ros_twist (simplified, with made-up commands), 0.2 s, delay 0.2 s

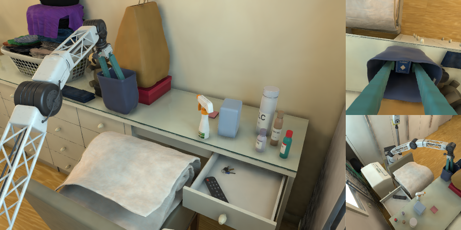R 999 687 272, 29 12 -95, -38 93 0, 84. Camera 319 -671 957, 54 67 -51, 77 -63 0

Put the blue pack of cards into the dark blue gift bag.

twist: {linear: {x: -0.014, y: -0.005, z: 0.178}, angular: {x: 0.09, y: -0.19, z: 0.00}}
gripper: {position: 0.084}
